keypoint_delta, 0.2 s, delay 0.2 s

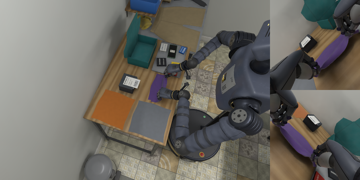R 241 1158 720, -17 98 6, -98 -18 8, 0, tips 17 48 124, 22 59 126, 4 53 125, -13 50 122, -28 52 109. L 181 1157 552, -17 98 6, 82 18 -54, 0, tips 15 -39 126, 23 -53 126, 2 -50 126, -13 -47 122, -27 -49 109. Base. Camera 1217, -1 89 46, 100 1 0

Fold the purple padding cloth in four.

R527531493485499503485496503t503530484i498482493m501492496r500500500l500500500 L527531492489500500482495505t504463481i496521490m502510495r500500500l500500500 B500500500
